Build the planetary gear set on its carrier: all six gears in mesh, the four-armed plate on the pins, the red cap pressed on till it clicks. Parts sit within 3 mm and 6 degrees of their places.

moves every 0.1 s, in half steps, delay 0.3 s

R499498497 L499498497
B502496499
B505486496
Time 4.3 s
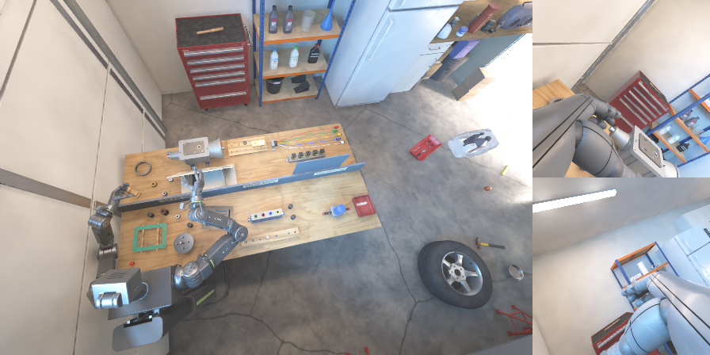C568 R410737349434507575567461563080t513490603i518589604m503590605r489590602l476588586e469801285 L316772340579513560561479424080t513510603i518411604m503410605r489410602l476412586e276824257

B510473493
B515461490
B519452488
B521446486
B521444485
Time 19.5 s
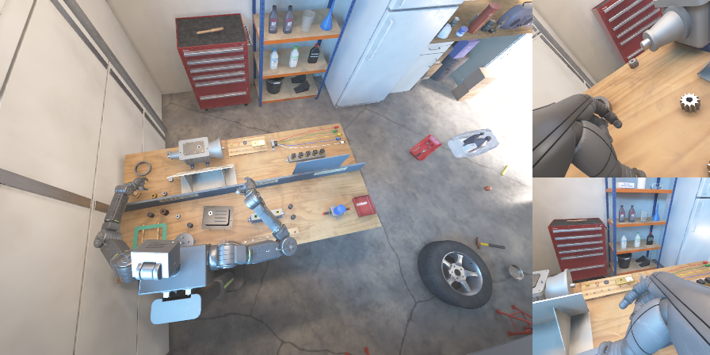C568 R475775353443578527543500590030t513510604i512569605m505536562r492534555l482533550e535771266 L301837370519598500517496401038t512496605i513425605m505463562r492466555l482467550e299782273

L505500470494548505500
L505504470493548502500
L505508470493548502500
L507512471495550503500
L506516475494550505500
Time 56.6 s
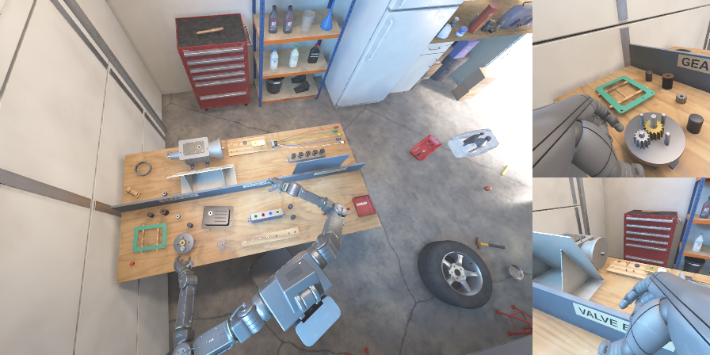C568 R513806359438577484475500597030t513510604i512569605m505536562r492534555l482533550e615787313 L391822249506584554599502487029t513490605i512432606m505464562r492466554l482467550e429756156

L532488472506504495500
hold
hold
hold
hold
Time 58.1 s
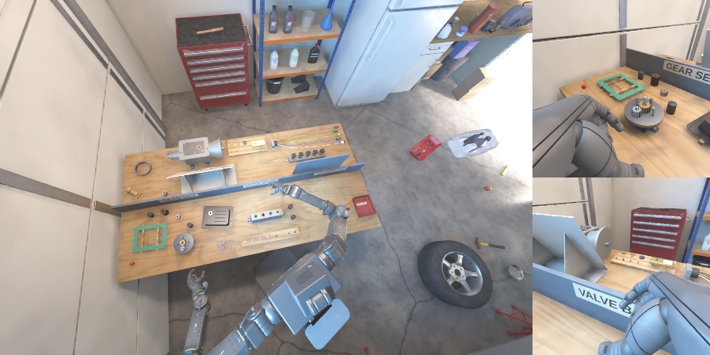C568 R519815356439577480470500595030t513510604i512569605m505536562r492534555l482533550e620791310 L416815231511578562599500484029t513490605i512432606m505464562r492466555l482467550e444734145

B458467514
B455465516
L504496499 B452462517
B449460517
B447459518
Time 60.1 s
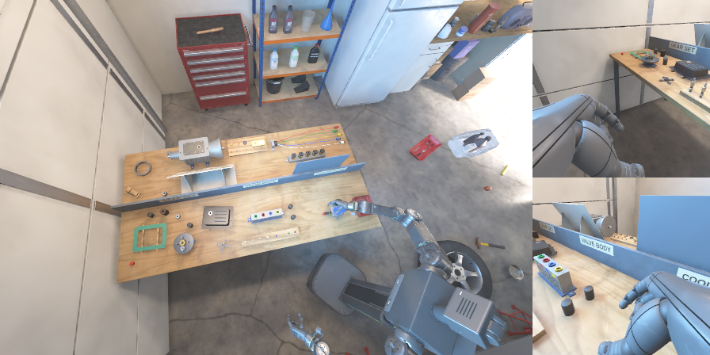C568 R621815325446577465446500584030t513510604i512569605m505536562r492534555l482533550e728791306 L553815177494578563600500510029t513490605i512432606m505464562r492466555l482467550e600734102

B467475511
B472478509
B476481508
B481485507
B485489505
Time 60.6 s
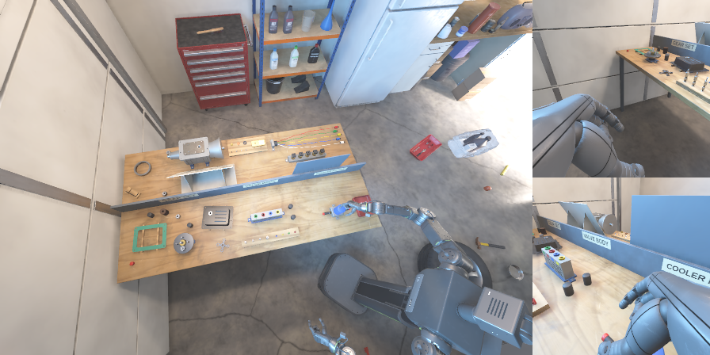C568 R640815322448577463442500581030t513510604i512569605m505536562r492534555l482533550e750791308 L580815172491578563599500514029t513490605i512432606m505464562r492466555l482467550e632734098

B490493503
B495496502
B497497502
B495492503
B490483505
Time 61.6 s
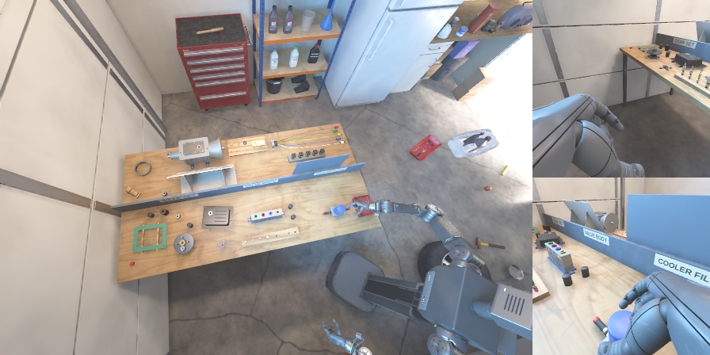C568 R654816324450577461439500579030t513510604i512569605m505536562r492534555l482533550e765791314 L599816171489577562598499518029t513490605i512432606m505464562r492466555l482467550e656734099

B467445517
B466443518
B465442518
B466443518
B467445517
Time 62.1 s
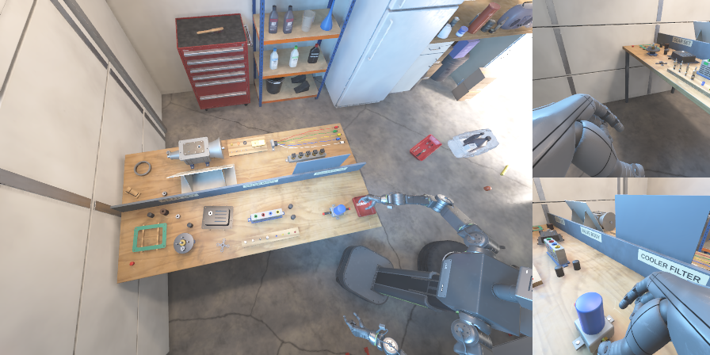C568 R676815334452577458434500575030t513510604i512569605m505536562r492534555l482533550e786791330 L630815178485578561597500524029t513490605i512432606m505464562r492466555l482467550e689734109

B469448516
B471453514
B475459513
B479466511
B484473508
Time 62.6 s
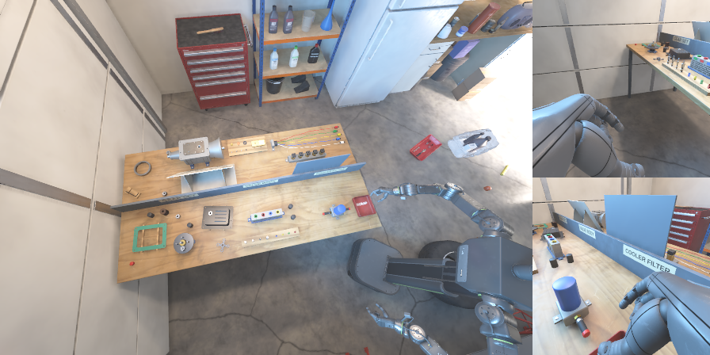C568 R698816347455577455430500571030t513510604i512569605m505536562r492534555l482533550e808791349 L663815188481578560595500530029t513490605i512432606m505464562r492466555l482467550e726734123

B489481505
B494490503
B499495502
B502492503
B503482505
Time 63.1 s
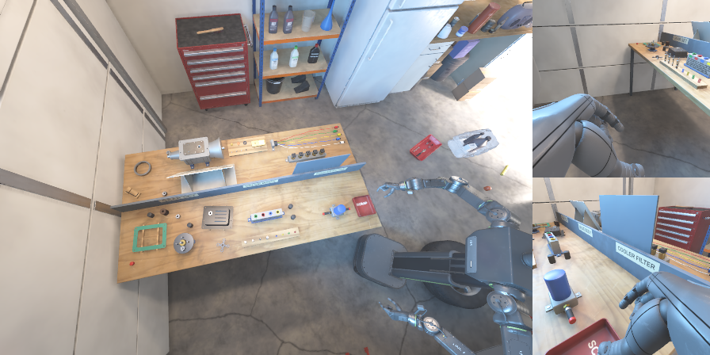C568 R710815354456576453427500569030t513510604i512569605m505536562r492534555l482533550e821791361 L679815195479578559594500533029t513490605i512432606m505464562r492466555l482467550e747734132

B505472507
B506463510
B508455512
B509448514
B510443515
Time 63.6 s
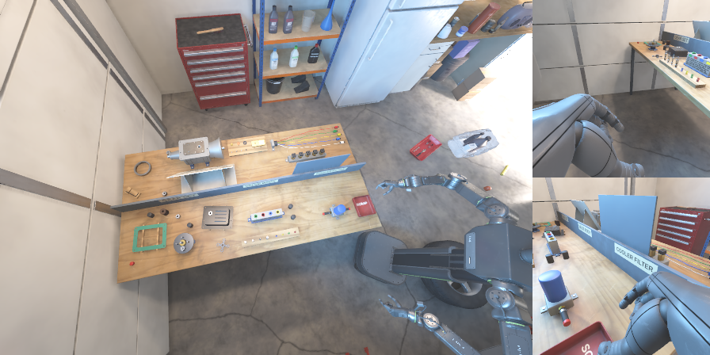C568 R709815360457577453426500567030t513510604i512569605m505536562r492534555l482533550e821791369 L682816200478577560594499535029t513490605i512432606m505464562r492466555l482467550e751734139

B511439517
B512436517
B512435517
B511435517
B511437517
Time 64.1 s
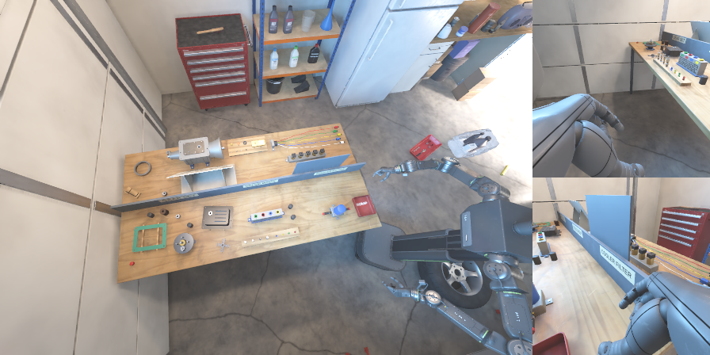C568 R709815384460577450422500563030t513510604i512569605m505536562r492534555l482533550e820791398 L691815223475577558592500540029t513490605i512432606m505464562r492466555l482467550e763734164

B511440517
B510445515
B509451513
B507458511
B506466510
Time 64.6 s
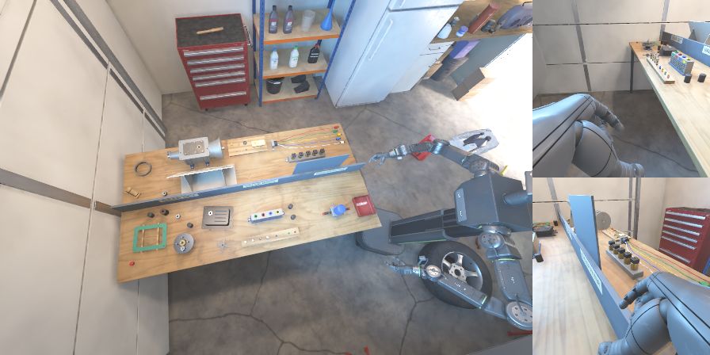C568 R707816412463577447418500558030t513510604i512569605m505536562r492534555l482533550e817791433 L699815250471578556589500546029t513490605i512432606m505464562r492466555l482467550e775734196

B504474507
B503484504
B501493502
B501497501
B502493502
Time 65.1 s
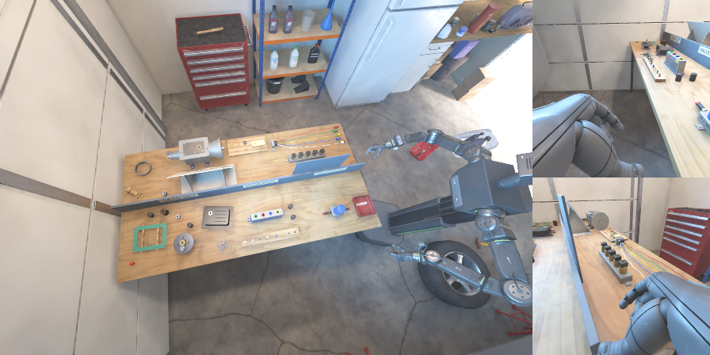C568 R705816428465577446416500555030t513510604i512569605m505536562r492534555l482533550e814791454 L703815266469578555587500549029t513490605i512432606m505464562r492466555l482467550e782734215

B503487504
B505481506
B506475507
B507470508
B509465509
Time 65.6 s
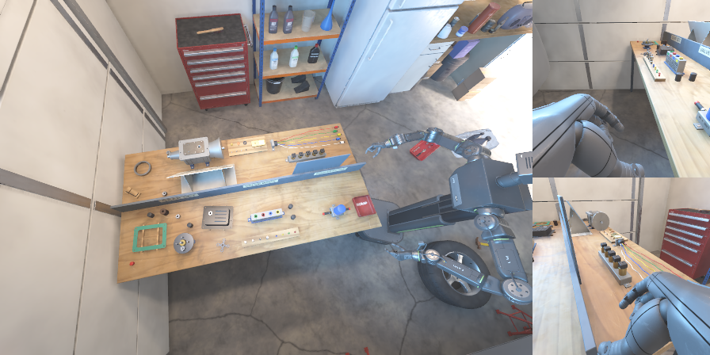C568 R704815430466577446416500554030t513510604i512569605m505536562r492534555l482533550e813791459 L704816267469577555586499550029t513490605i512432606m505464562r492466555l482467550e783734220

B510461511
B511456513
B512452514
B514448514
B515444515
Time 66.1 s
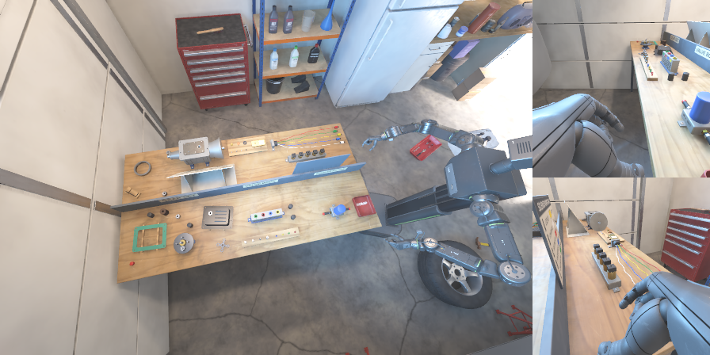C568 R700815445468577445414500551030t513510604i512569605m505536562r492534555l482533550e808791476 L706815283467578554585500553029t513490605i512432606m505464562r492466555l482467550e786734236

B515441517
B516438518
B517436518
B518434519
B518432519
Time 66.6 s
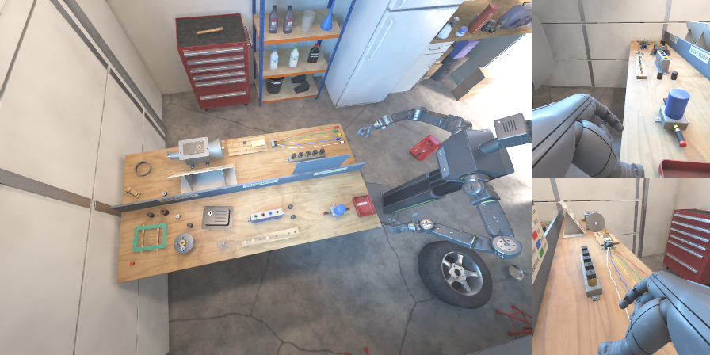C568 R692816469471577443411500546030t513510604i512569605m505536562r492534555l482533550e798791505 L707815307464578552581500558029t513490605i512432606m505464562r492466555l482467550e790734264

B518430519
B518430520
B519430520
B519429520
B518430520
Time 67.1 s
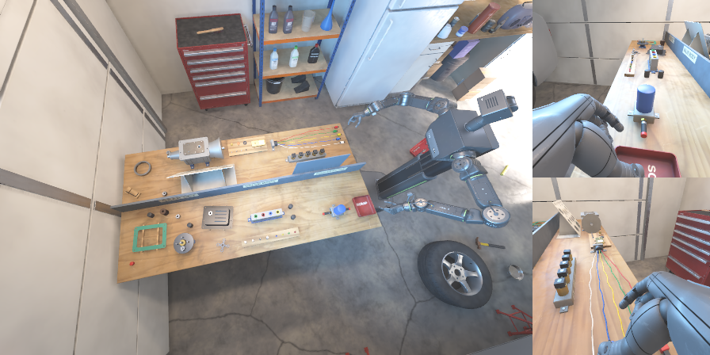C568 R681815497475577441408500539030t513510604i512569605m505536562r492534555l482533550e784791540 L707815337460578549577500564029t513490605i512432606m505464562r492466555l482467550e793734299

B518431520
B518432519
B517434518
B517437518
B516439517
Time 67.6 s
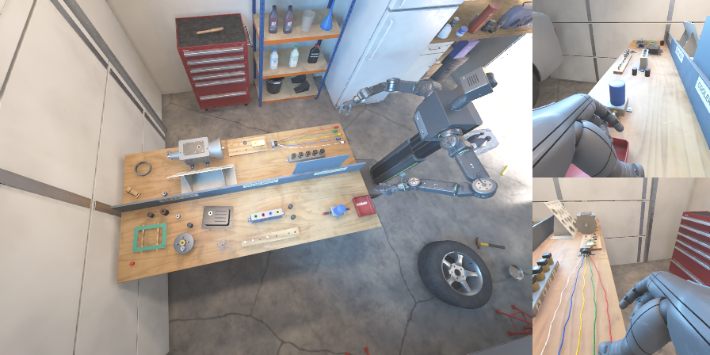C568 R666815525480577439405500532030t513510604i512569605m505536562r492534555l482533550e766791576 L706815368456578545572500570029t513490605i512432606m505464562r492466555l482467550e794734337

B515442516
B514445515
B513449515
B512453514
B511458512
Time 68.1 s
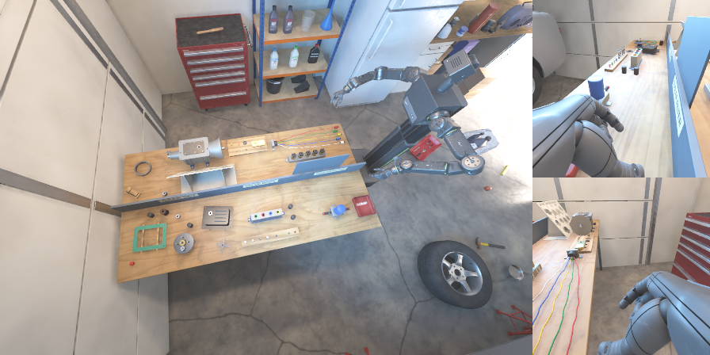C568 R652816549484577438403500526030t513510604i512569605m505536562r492534555l482533550e748791607 L702815395453578542567500574029t513490605i512432606m505464562r492466555l482467550e792734370

B510463510
B508467509
B507472508
B506477507
B504483505
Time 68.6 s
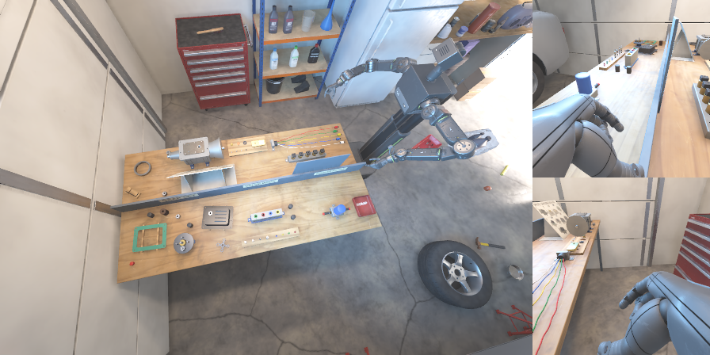C568 R641816565487577437402500521030t513510604i512569605m505536562r492534555l482533550e734791628 L698815413451578540563500577029t513490605i512432606m505464562r492466555l482467550e789734394

B503488503
B502494501
B501496501
B502492502
B505482505
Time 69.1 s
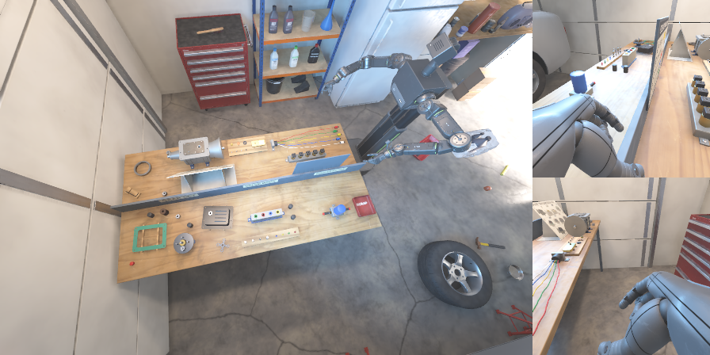C568 R637816572488577437402500519030t513510604i512569605m505536562r492534555l482533550e727791638 L696815421451578539562500579029t513490605i512432606m505464562r492466555l482467550e787734405

B509472507
B511463509
B513455511
B516449513
B518444514
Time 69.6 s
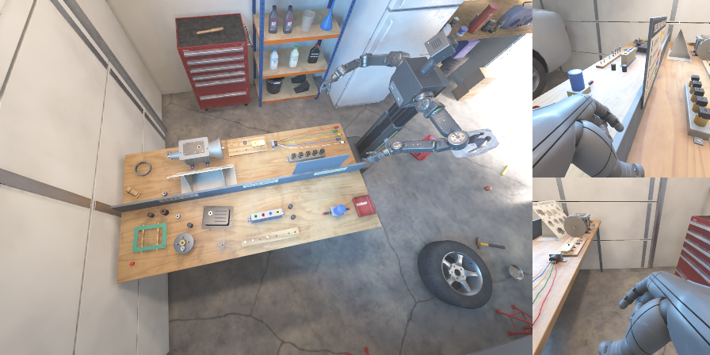C568 R632815577489577437402500518030t513510604i512569605m505536562r492534555l482533550e722791644 L694815427450577539561499580029t513490605i512432606m505464562r492466555l482467550e786734412

B518440515
B519437516
B520435516
B520435516
B519437515
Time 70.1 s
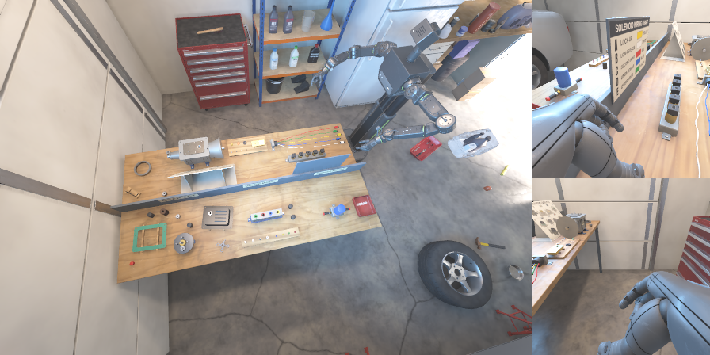C568 R615815597492577436401500512030t513510604i512569605m505536562r492534555l482533550e703791668 L685815451448578536556500583029t513490605i512432606m505464562r492466555l482467550e778734439

B518441515
B517445514
B515451512
B513457510
B511465509
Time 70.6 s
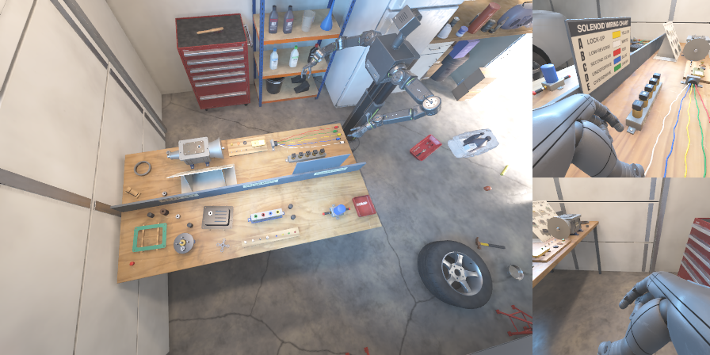C568 R595816620496577436400500506030t513510604i512569605m505536562r492534555l482533550e678791695 L673815478446578532551500586029t513490605i512432606m505464562r492466555l482467550e767734471

B508474507
B505484504
B502493502
hold
hold
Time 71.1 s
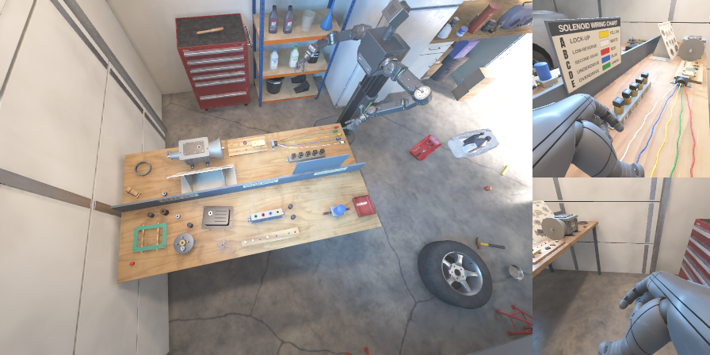C568 R583816632498577436400501503030t513510604i512569605m505536562r492534555l482533550e662791711 L666815492445578531548500587029t513490605i512432606m505464562r492466555l482467550e759734490

hold
hold
R499500504
hold
hold
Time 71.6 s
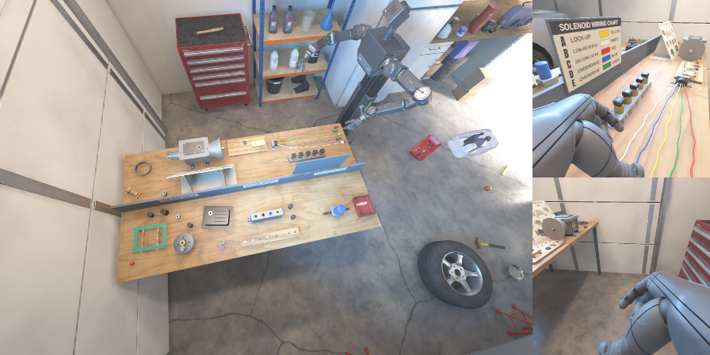C568 R583815631498577436400500503030t513510604i512569605m505536562r492534555l482533550e660791712 L666815492445577531548500588029t513490605i512432606m505464562r492466555l482467550e758734492

hold
hold
hold
hold
B502499501
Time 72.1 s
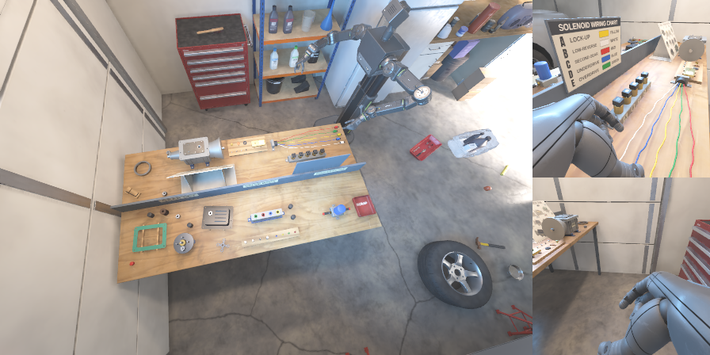C568 R583815631498577436400500503030t513510604i512569605m505536562r492534555l482533550e660791712 L666815492445578531548500588029t513490605i512432606m505464562r492466555l482467550e758734492

B507495502
B515489505
B524483508
B532478510
B539474512
B545470515
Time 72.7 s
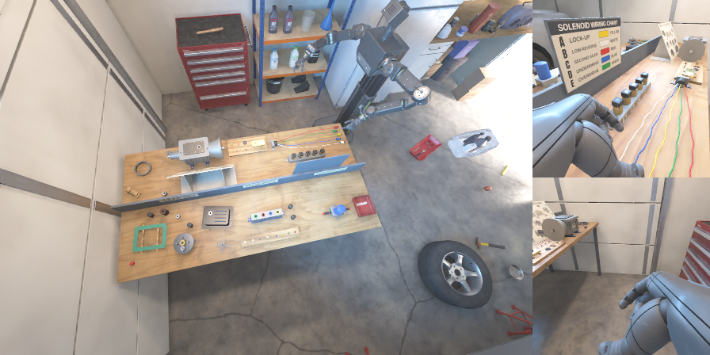C568 R580815631498577436400500502030t513510604i512569605m505536562r492534555l482533550e656791712 L664815492444577530548500588029t513490605i512432606m505464562r492466555l482467550e755734493

B549467517
B553464517
B555463517
B556462518
B555463518
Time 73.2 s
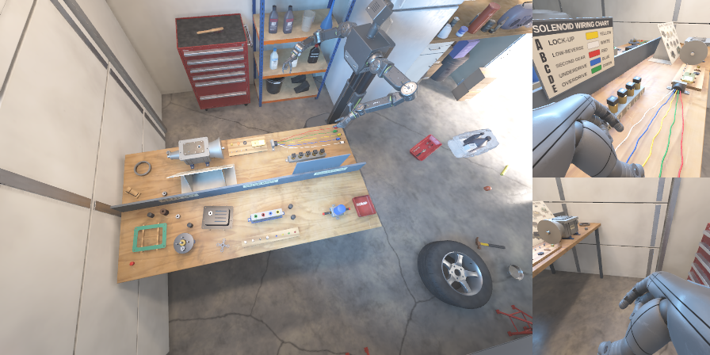C568 R553815630502577436400500497030t513510604i512569605m505536562r492534555l482533550e626791715 L644815496443578527543500590029t513490605i512432606m505464562r492466555l482467550e736734501

B553464518
B549466516
B545469515
B539474513
B532478510
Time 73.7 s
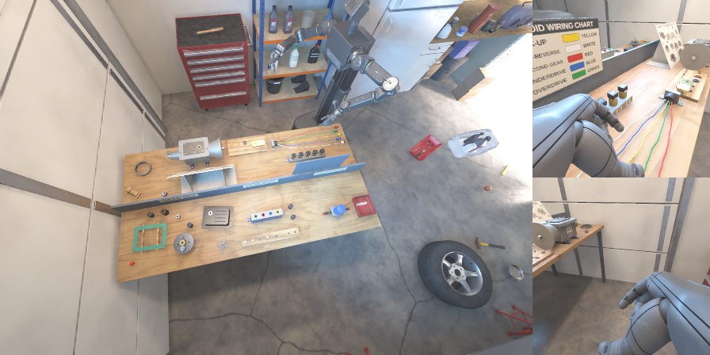C568 R516816626507577436400500490030t513510604i512569605m505536562r492534555l482533550e584791716 L617815499442578523537500593029t513490605i512432606m505464562r492466555l482467550e709734510

B524483508
B516489506
B508495503
B504498501
B504499501
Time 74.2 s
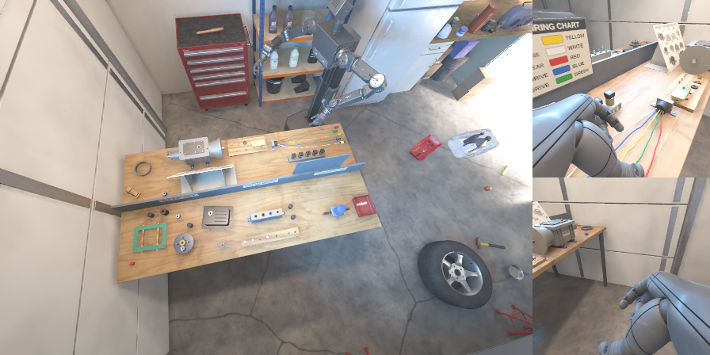C568 R493816623510577436401501486030t513510604i512569605m505536562r492534555l482533550e557791716 L599815500441578521533500595029t513490605i512432606m505464562r492466555l482467550e691734515

B508498502
B514497503
B519495504
B523494506
B526493507
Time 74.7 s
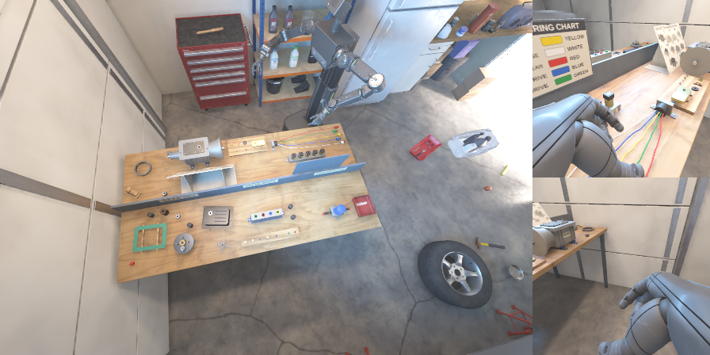C568 R490815621510577437401500485030t513510604i512569605m505536562r492534555l482533550e552791714 L597815499440577520532500595029t513490605i512432606m505464562r492466555l482467550e687734515

B530492508
B534492509
B538491510
B541490510
B544489511
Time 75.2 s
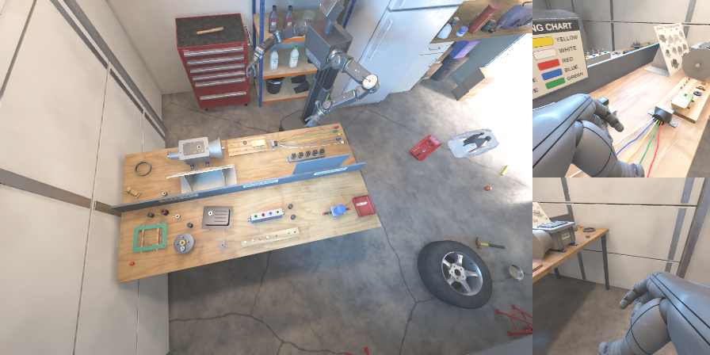C568 R477815614511577437401500483030t513510604i512569605m505536562r492534555l482533550e537791709 L587815494440578519530500595029t513490605i512432606m505464562r492466555l482467550e677734513

B547488512
B550487513
B553487513
B555487514
B557486515
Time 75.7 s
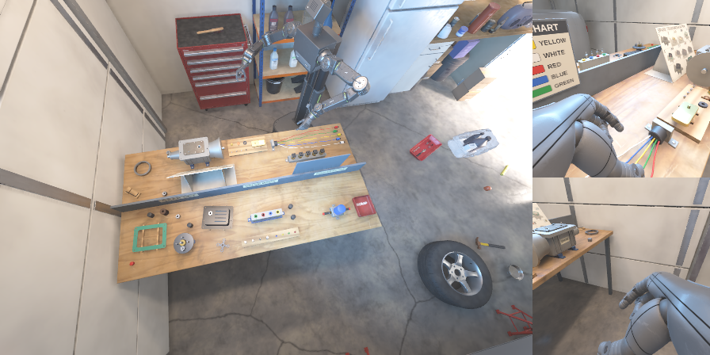C568 R455815601514577437402500479030t513510604i512569605m505536562r492534555l482533550e511791698 L570815486439578516526500597029t513490605i512432606m505464562r492466555l482467550e659734508

B559486515
B561485515
B562485516
B563485516
B563485516
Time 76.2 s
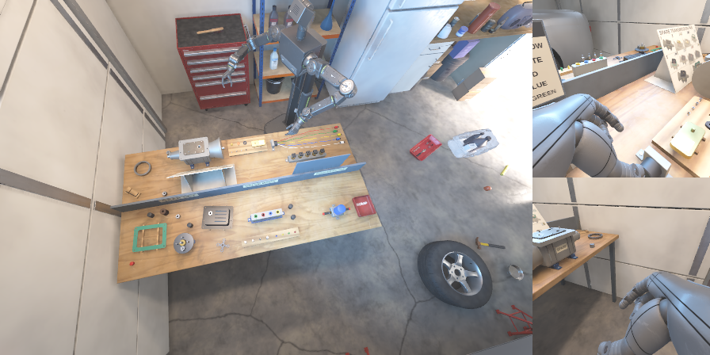C568 R427815582517577438404500473030t513510604i512569605m505536562r492534555l482533550e478791681 L548815473438578513520500598029t513490605i512432606m505464562r492466555l482467550e636734500

B564485516
B564485517
B563485516
B563484516
B562485516
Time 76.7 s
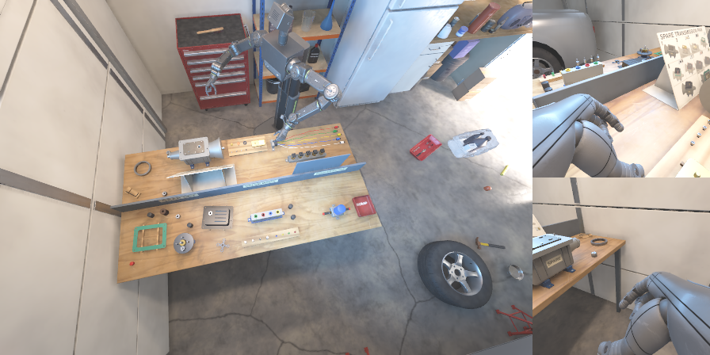C568 R397815558521577439405500468030t513510604i512569605m505536562r492534555l482533550e441791661 L524815457438578509514500599029t513490605i512432606m505464562r492466555l482467550e610734489

B561485516
B559486515
B557486514
B555487514
B553487514
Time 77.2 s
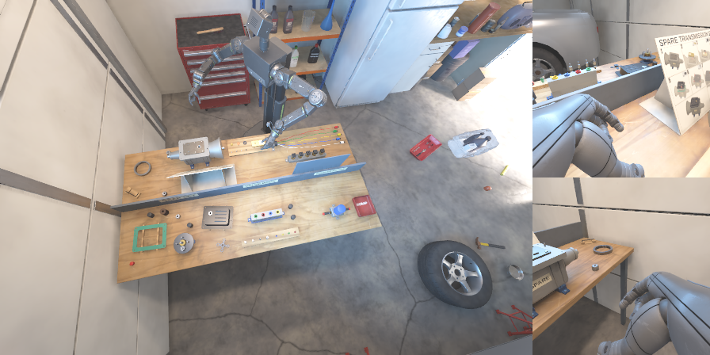C568 R368815533525577441408500462030t513510604i512569605m505536562r492534555l482533550e406791639 L501815440437578505508500600029t513490605i512432606m505464562r492466555l482467550e586734478

B551487513
B548488512
B545489511
B541490511
B537491510
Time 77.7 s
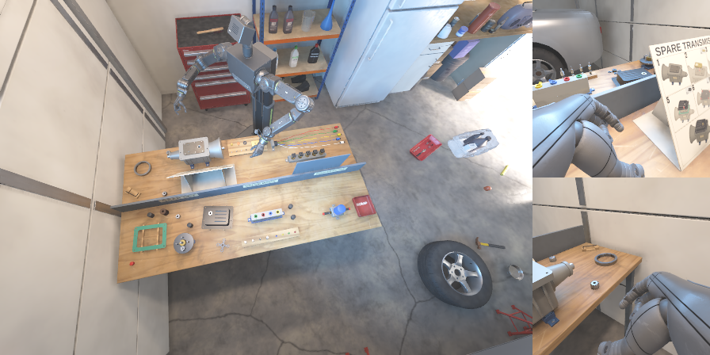C568 R345815510528577442410500457030t513510604i512569605m505536562r492534555l482533550e377791618 L482815424437578502503500600029t513490605i512432606m505464562r492466555l482467550e565734466

B534492509
B531492508
B527493507
B522494505
B518496504
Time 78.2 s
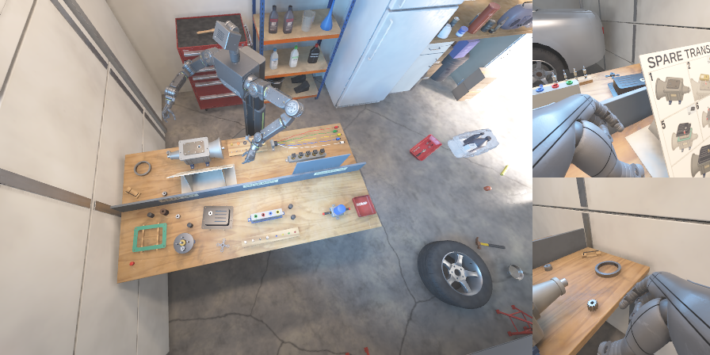C568 R328815492530577443412500453030t513510604i512569605m505536562r492534555l482533550e356791601 L469815412437578500499500600029t513490605i512432606m505464562r492466555l482467550e550734457

B514497504
B510497503
hold
hold
hold
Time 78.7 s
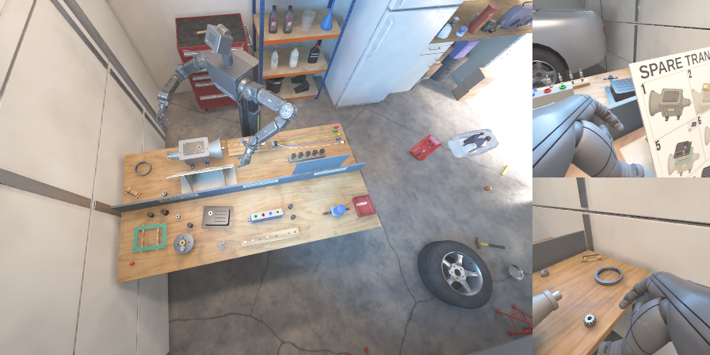C568 R319815483531577444413500452030t513510604i512569605m505536562r492534555l482533550e346791592 L462815405437578498497500600029t513490605i512432606m505464562r492466555l482467550e542734452

hold
hold
hold
hold
hold
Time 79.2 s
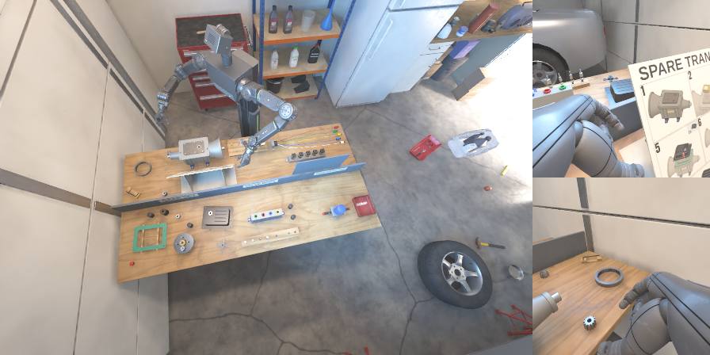C568 R319815482531577444413500451030t513510604i512569605m505536562r492534555l482533550e344791591 L462815405437578498497500600029t513490605i512432606m505464562r492466555l482467550e541734452

hold
R496510480500496500500
R488522457498492499500
R481542431498488499500
R477558420498486499500
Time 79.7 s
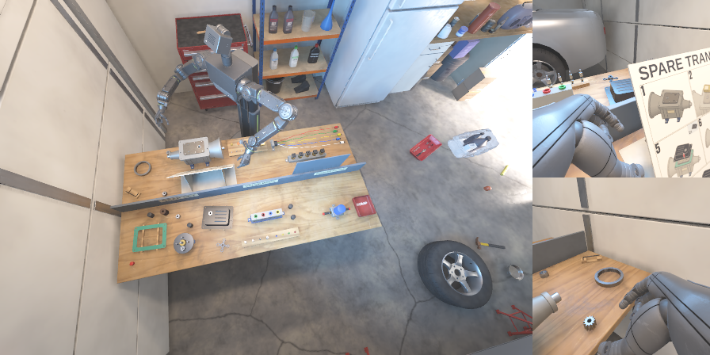C568 R319815482531577444413500451030t513510604i512569605m505536562r492534555l482533550e344791591 L461815405437578498497500600029t513490605i512432606m505464562r492466555l482467550e541734452

R478574416498484499500
R479582418498482499500
R483590428497482501500
R483594438497484501500
R488588457497488501500
